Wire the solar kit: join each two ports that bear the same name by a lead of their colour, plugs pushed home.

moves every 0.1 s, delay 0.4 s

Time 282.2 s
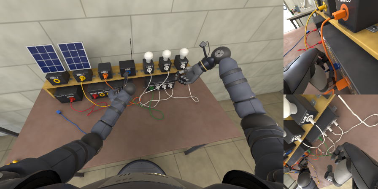C552 R545604363405526483521594527007t518531606i518563608m506544574r490541566l479539559e604594289 L454654370495592540600502506004t517468607i518440609m507456566r490458558l478459553e446621281 E500553

Li500499500m500500502r500500502
Li500501500r500500502e496498503
Lr500500502e486495509
Lm500500501e478491515
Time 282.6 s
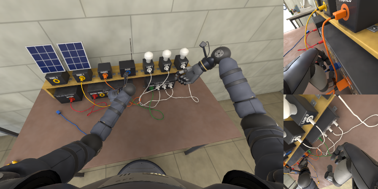C552 R545604363405526483521594527007t518531606i518563608m506544574r490541566l479539559e604594289 L454654369496591540600502506009t517470607i517435607m506456572r490459563l479461559e445621280 E500553

L501500501t502503501r500501501e474488518
Lr500501501e475485519
Le477484519
Le479482519
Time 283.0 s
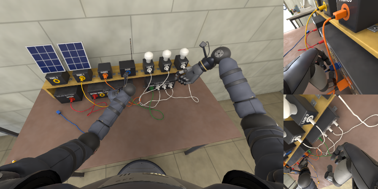C552 R545604363405526483521594527007t518531606i518563608m506544574r490541566l479539559e604593289 L454654369495591540600502506010t517470606i518435607m506456573r490459565l479461560e442620282 E500553

Lt503503501e481481519
Le483479519
Le485478519
Le490480516
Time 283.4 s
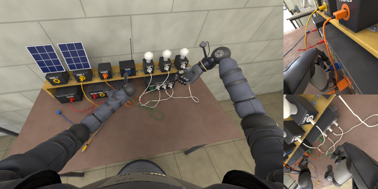C552 R545604363405526483521594527007t518531606i518563608m506544574r490541566l479539559e604593289 L454654369495591540600502506010t517471606i518435607m506456574r490460566l479461560e432615289 E500553

Lt503502501
hold
hold
hold
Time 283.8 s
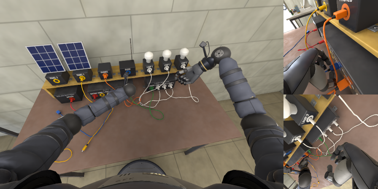C552 R545604363405526483521594527007t518531606i518563608m506544574r490541566l479539559e604594289 L454654369495591540600502506011t517471606i518435607m506456574r490460566l479461560e423605298 E500553

L502495491500501500500
L504490480500503500500
L505484469500508500500t500500499e478501490
L505479463500512500500t498499499i500499500e472499489
L502478468500516500500e470495489
